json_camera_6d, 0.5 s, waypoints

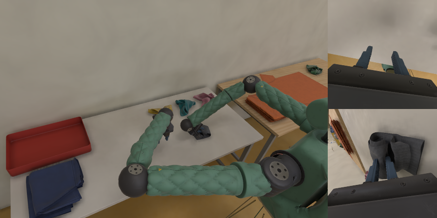R 283 157 1628, 61 22 76, -57 79 23, 18. L -9 194 1348, -9 76 64, 87 -26 42, 50. Base. Camera 1990, 9 -76 -65
{"right": {"position": [0.283, 0.157, 1.628], "rotation": [0.544, 0.577, -0.609, -0.573, 0.786, 0.232], "gripper": 0.018}, "left": {"position": [-0.009, 0.194, 1.348], "rotation": [-0.484, -0.598, 0.639, 0.871, -0.257, 0.420], "gripper": 0.050}, "base": [0.000, 0.000, 0.000]}

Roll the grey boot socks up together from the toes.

{"right": {"position": [0.273, 0.149, 1.611], "rotation": [0.543, 0.578, -0.609, -0.665, 0.739, 0.109], "gripper": 0.029}, "left": {"position": [-0.008, 0.194, 1.349], "rotation": [-0.484, -0.598, 0.639, 0.870, -0.255, 0.421], "gripper": 0.050}, "base": [0.000, -0.001, -0.001]}
